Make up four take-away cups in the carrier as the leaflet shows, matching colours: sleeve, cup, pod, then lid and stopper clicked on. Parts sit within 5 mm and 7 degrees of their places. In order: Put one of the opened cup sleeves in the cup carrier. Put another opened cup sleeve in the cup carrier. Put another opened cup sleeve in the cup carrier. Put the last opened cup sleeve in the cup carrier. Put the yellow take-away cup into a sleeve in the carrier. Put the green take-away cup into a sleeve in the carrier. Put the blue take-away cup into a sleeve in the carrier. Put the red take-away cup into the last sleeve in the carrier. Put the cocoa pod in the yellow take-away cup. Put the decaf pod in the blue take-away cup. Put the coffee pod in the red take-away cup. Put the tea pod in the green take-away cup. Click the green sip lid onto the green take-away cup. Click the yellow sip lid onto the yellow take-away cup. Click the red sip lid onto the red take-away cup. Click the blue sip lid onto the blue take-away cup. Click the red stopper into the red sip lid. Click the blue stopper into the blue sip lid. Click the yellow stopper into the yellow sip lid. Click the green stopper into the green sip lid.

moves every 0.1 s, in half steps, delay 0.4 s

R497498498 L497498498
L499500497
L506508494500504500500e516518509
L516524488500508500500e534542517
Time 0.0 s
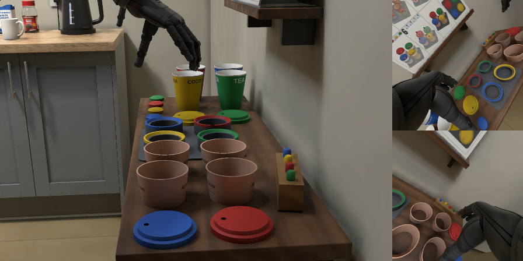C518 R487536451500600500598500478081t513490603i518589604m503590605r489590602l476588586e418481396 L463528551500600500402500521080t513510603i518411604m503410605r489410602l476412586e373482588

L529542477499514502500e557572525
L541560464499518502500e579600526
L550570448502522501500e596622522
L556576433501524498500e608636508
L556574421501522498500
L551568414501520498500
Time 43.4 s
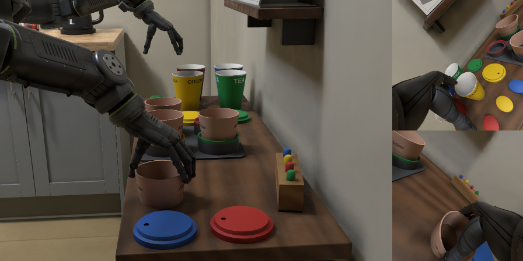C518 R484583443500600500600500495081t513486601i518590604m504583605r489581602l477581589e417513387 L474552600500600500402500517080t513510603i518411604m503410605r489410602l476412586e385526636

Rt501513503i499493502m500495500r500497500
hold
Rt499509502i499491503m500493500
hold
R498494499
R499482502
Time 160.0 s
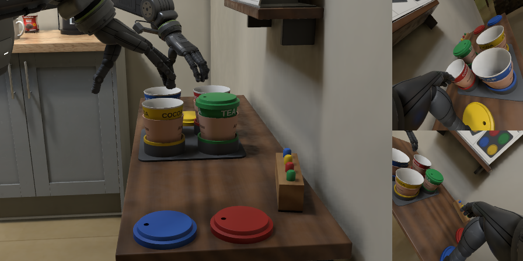C518 R473544441500600500594500534081t513479598i518599598m503599600r490599597l476597579e398511380 L489566558501600499428501569080t513521598i517400598m503399599r489399595l477404580e417508623

hold
hold
hold
hold
hold
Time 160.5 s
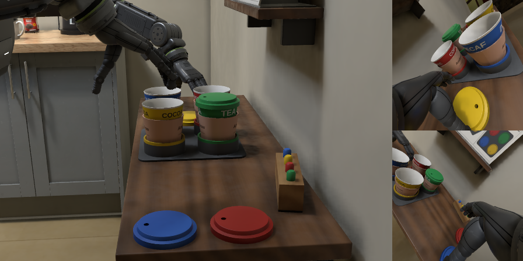C518 R473545441500600500594500534081t513479598i518599598m503599600r490599597l476597579e398511380 L492583563500600499433501574080t513521598i517400598m503399599r489399595l477404580e419517622

L498498499
L499498497
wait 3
L497510501500502500500e507498495
L496522503
L496536503
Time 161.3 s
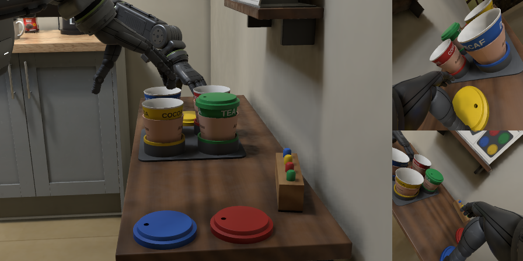C518 R473545441500600500594500534081t513479598i518599598m503599600r490599597l476597579e398511380 L492584563501600499433501574080t513521598i517400598m503399599r489399595l477404580e419517622

L496542503
L497540501
L497532501
hold
L497508501
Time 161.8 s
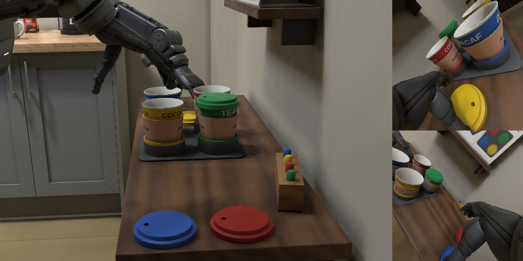C518 R473545441500600500594500534081t513479598i518599598m503599600r490599597l476597579e398511380 L492588563501600499433501575080t513521598i517400598m503399599r489399595l477404580e420518621

hold
Lt500498501i500503502m500504502r500502502l500507505
Lt500491504i500509505m500509505r500507505l500511507
Lt500488506i500512507m500513506r500511506
Li500512506m500512504r500512505
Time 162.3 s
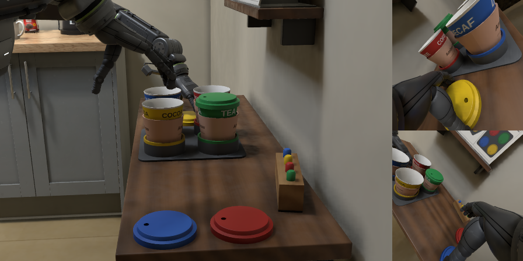C518 R473545441500600500594500534081t513479598i518599598m503599600r490599597l476597579e398511380 L492593563501600499434501575080t513521598i517400598m503399599r489399595l477404580e421521621

Li500505503m500506503r500505502
Lt500499501i500502501m501500500r500504501l499497499
Lt500491503i500502501r500501500
Lt500486504i500504502m500501500r500503501
hold
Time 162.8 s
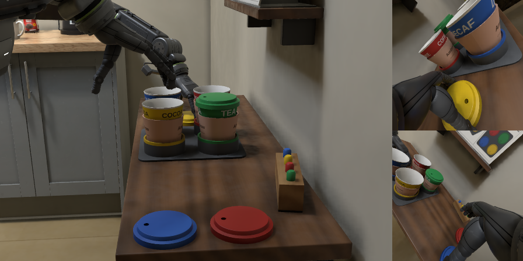C518 R473545441500600500594500534081t513479598i518599598m503599600r490599597l476597579e398511380 L492593563501600499434501575080t513514602i517409604m503408604r489411602l477418589e421521621

Lt499485504i500507502m500504501l500501500
hold
hold
L499492502i500507503m500504501
L497478501
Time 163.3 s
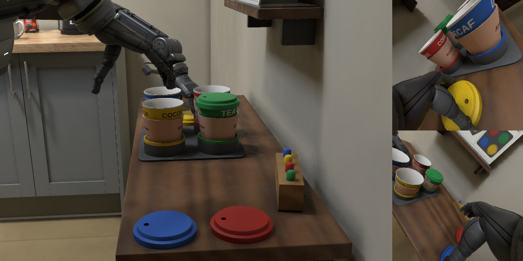C518 R473545441500600500594500534081t513479598i518599598m503599600r490599597l476597579e398511380 L492593563501600499434501575080t513513602i518409603m503407604r489411602l476415587e421521621

L497454498
L494432494
L489408487
L486392480e489450508
L481382469
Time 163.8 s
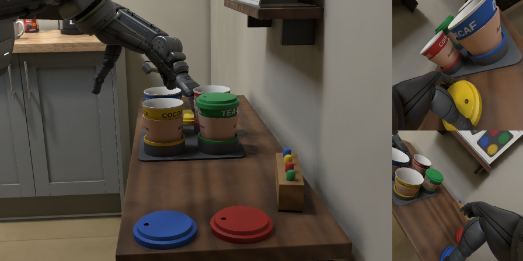C518 R473545441500600500594500534081t513479598i518599598m503599600r490599597l476597579e398511380 L492591563501600499433501575080t513512603i518409604m503408604r489411602l476416587e421520621

L479382456
L476398436
L476418416
L477444395e543460460
L477466382e555464448
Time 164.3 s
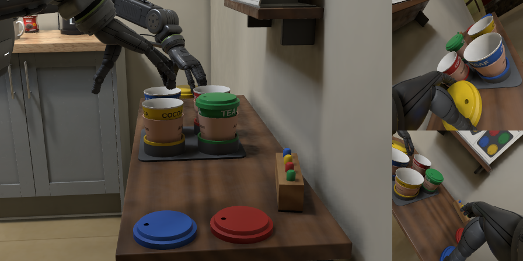C518 R473545441500600500594500534081t513479598i518599598m503599600r490599597l476597579e398511380 L490571559501600499433501575080t513512603i518409604m503408604r489411602l476416587e418512623

L476482372e560466438
L476492367
L474496366
L475498369
L477500374e558486409
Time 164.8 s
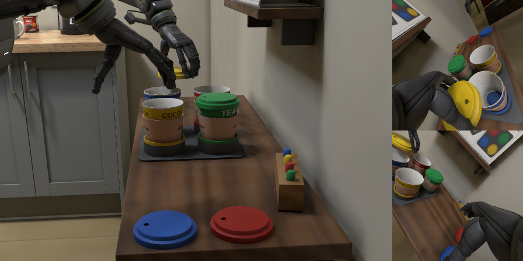C518 R473544441500600500594500534081t513479598i518599598m503599600r490599597l476597579e398511380 L485556540501600500433501575080t513512603i518409604m503408604r489411602l476416587e424503617

L478500384
L483500408
L486500435
L490498465r501504501
L494498485
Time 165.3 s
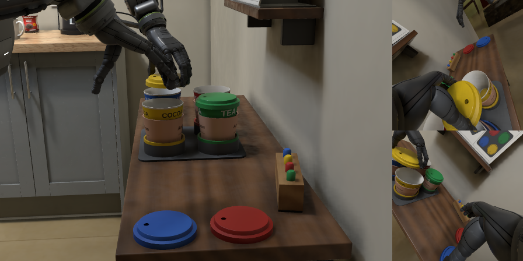C518 R473545441500600500594500534081t513479598i518599598m503599600r490599597l476597579e398511380 L481556512500600500433500575080t513512603i518409604m503408604r489411602l476416587e437498600

hold
hold
hold
hold
hold
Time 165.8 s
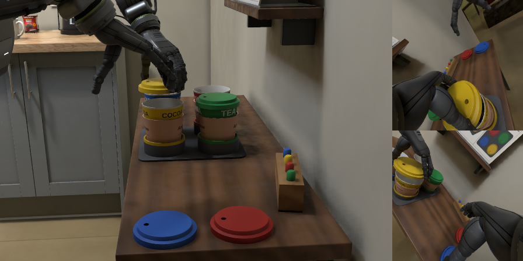C518 R473545441500600500594500534081t513479598i518599598m503599600r490599597l476597579e398511380 L479556500501600500433501575080t513512603i518409604m503408604r490411602l476416587e442497590

L497500505
hold
Lt500487504
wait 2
L500510500
L501522498
L501534498
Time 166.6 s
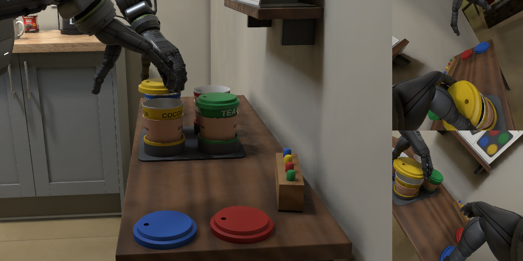C518 R473545441500600500594500534081t513479598i518599598m503599600r490599597l476597579e398511380 L478556501501600499434501575080t513513602i518409604m503408604r490411602l476416587e442498590

L500538500500498500500
L499534502
L499528502
L499520502
L497514501
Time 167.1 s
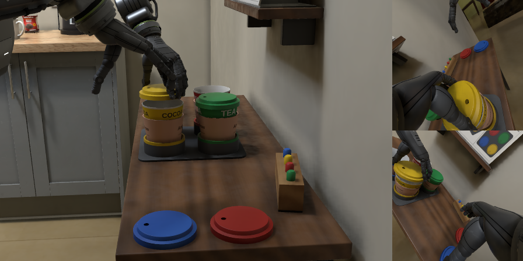C518 R473545441500600500594500534081t513479598i518599598m503599600r490599597l476597579e398511380 L479560500501600499434501575080t513513602i518410604m503408604r490411602l476416587e443500589

L497508501
hold
hold
L499506502t500484504i499508503r501504501
L499510502t500475505i499513504m500506501r501506501
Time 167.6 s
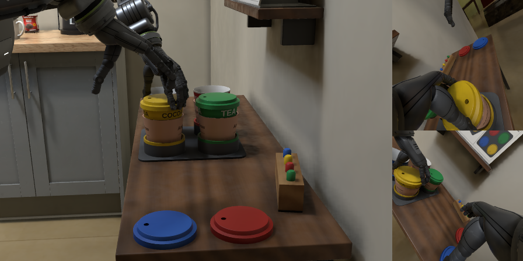C518 R473545441500600500594500534081t513479598i518599598m503599600r490599597l476597579e398511380 L479565500500600499433501574080t513513602i518409604m503408604r490411602l476416587e444503589

L498516503t500471505i499515504m500508501r501506502e502502497
L498522503t500470505
L498522503
Lt500469505i500516504m500508502r500503501
L498512503
L498502503
L498494503
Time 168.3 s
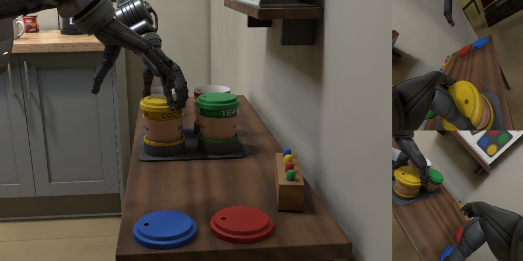C518 R473544441500600500594500534081t513479598i518599598m503599600r490599597l476597579e398511380 L479566500501600499433501574080t513513602i517410604m503409604r490411602l476416587e444503588

L498486503
L498480503
L499474502
L499476502
L499482502
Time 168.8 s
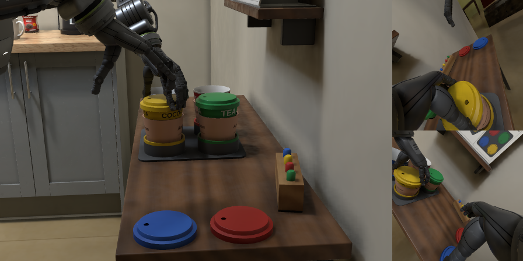C518 R473545441500600500594500534081t513479598i518599598m503599600r490599597l476597579e398511380 L479565500501600499433501574080t513513602i518411604m503410605r489411603l476416587e444503588

L499488502
L499494502
hold
hold
L496510503
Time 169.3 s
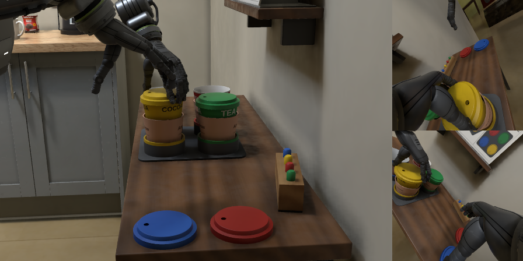C518 R473544441500600500594500534081t513479598i518599598m503599600r490599597l476597579e398511380 L479561500501600499433501574080t513513602i518412604m503410605r489412603l476416587e443500589

L495520502
L495528502
L496526503t500477505i499510503m500505500r500502500l500501501
Lt500492502i500503501m500502500r500501500l500500501
L496508503t500501500i500499500m500499500r500499500l500499500
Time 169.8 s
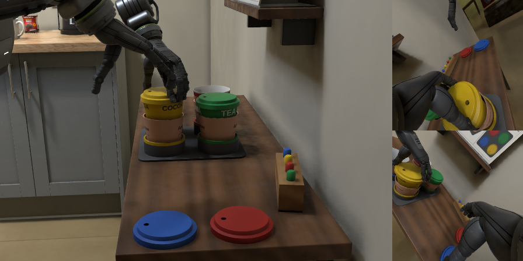C518 R473545441500600500594500534081t513479598i518599598m503599600r490599597l476597579e398511380 L479562500500600499433501574080t513513602i518412604m503410605r489412603l476416587e443500589

Lt500501500i500499500m500499500r500499500l500498499
Lt500502499i500499499m500498499r500498499l500497498
Lt500502499i500498499m500498498r500497499l500495497
Lt500505497i500493497m500495497r500494497l500495497
Lt502508494i500486491m500490493r500492495l499487490
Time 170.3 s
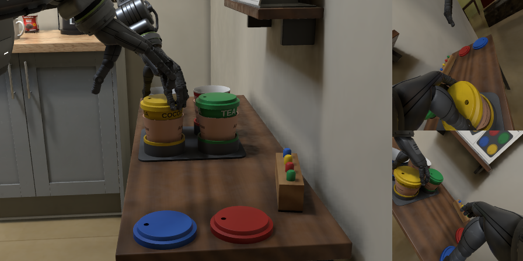C518 R473545441500600500594500534081t513479598i518599598m503599600r490599597l476597579e398511380 L479565500501600499433501574080t513515602i518410604m503408605r489410602l476416588e444503589

Lt501506495i500488490r500492495
Lt499503497i500493494m500495496r500493495l500492493
L499498502i500500498l500497497
Ll500497497
Lt500500499
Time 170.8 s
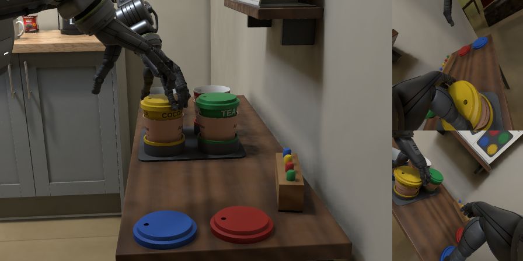C518 R473545441500600500594500534081t513479598i518599598m503599600r490599597l476597579e398511380 L479566500500600499433501574080t513522597i518401600m503401600r489403598l476407582e444503589

hold
hold
R506506497500502500500t500499499i500501499m500502499r500502499l500501499 L497488501
R517516491500504500500 L496474503t501501500
R534532480500510500500r500501499 L496456507e492470507
R550544473498514499500 L495446518500496500500
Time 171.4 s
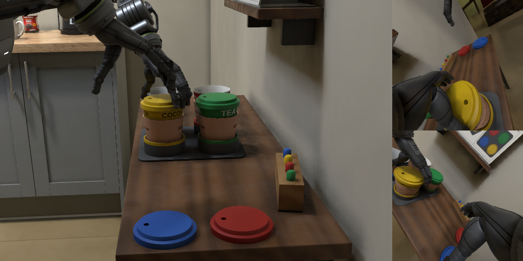C518 R473545441500600500594500534081t513479598i518599598m503599600r490599597l476597579e398511380 L479566500500600499433501574080t512523596i518398596m503398597r489398595l477403579e444503589

R567562462498522499500 L489444544500490500500
R582572457498530499500 L482450573500486500500
R590582450499538497500 L477460602500480500500
R595586450499540497500 L474468619500476500500e435480592
R597588447499542497500 L471476628502472501500
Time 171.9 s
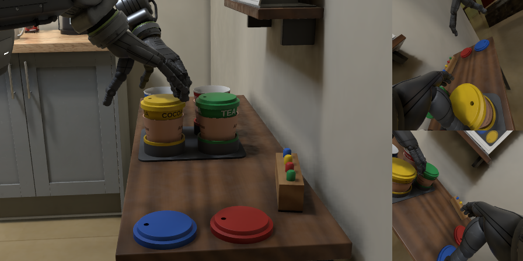C518 R480550437500600500596500528081t513479597i518600597m503601599r490601596l477597579e400511381 L479559502501600499432501573080t513523596i518398596m503398597r489398595l477403578e443499590

R597588447499542497500e581508536 L469480632502470501500
R594584447497538496500e579516540 L469482632501470503500
R587580452497532496500 L469484632501468503500
R570564461497524496500 L470486635501468503500
R552546472497516496500 L470486635502468501500
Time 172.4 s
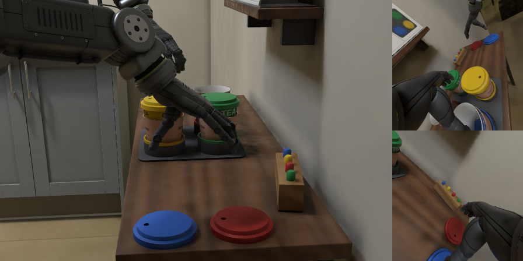C518 R497566427499600500600501505081t513479597i518600597m503601599r490601595l477597579e412508385 L475552521501600499423502563080t513523596i518398596m503398597r489398595l477403578e432495607

R529524484 L468488634502468501500
L468488634502470501500
L468488634502470501500e389536546
L469488632502474501500e390538537
L472488627502476501500
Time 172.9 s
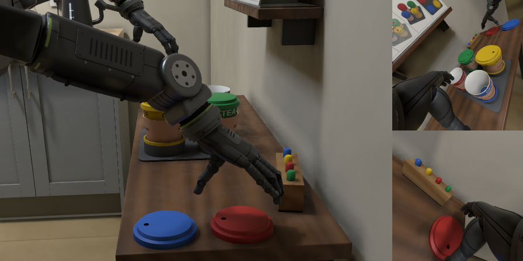C518 R515583417500600500598500482081t513479597i518600597m503601599r490601595l477597579e426511393 L469548551501600499409501542080t513523596i518398596m503398597r489398595l477403578e411498625

L474490616501480503500
L479492594502486501500
L484494569502490501500
L489498540
L494498519
